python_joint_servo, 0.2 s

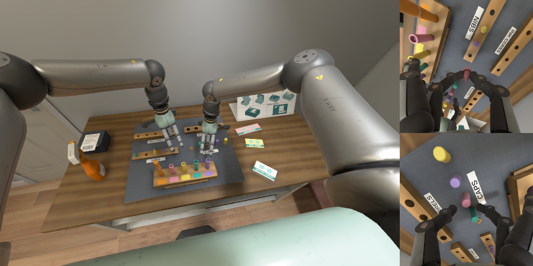R joints 98 19 -126 81 -58 15 -6, 579 -141 88, -4 2 -100, -94 34 4, 36, tips 0 -28 145, 23 102 129, 0 26 146, -23 102 129. L joints 103 12 -114 82 -70 19 0, 570 56 183, -5 -2 -100, 93 35 -5, 7, tips 0 14 144, 23 -89 140, 0 -11 146, -23 -89 140. Torso joints 841. Base. Camera 132 -14 713, 62 -11 -78, -17 -98 0
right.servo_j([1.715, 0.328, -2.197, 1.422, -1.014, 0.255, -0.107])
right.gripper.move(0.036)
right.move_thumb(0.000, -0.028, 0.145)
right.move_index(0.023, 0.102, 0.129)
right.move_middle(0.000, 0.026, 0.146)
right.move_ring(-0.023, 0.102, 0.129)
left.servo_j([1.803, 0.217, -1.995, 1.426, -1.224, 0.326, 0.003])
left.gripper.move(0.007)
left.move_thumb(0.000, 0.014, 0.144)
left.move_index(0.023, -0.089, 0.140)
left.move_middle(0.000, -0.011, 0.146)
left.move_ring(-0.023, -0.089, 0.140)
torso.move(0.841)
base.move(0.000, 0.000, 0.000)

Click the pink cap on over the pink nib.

right.servo_j([1.718, 0.329, -2.196, 1.425, -1.015, 0.254, -0.105])
right.move_index(0.023, 0.102, 0.130)
right.move_ring(-0.023, 0.103, 0.129)
left.servo_j([1.840, 0.270, -1.956, 1.573, -1.249, 0.315, 0.088])
left.gripper.move(0.000)
left.move_thumb(0.000, 0.000, 0.138)
left.move_index(0.023, -0.085, 0.142)
left.move_middle(0.000, 0.011, 0.136)
left.move_ring(-0.023, -0.088, 0.141)
torso.move(0.840)
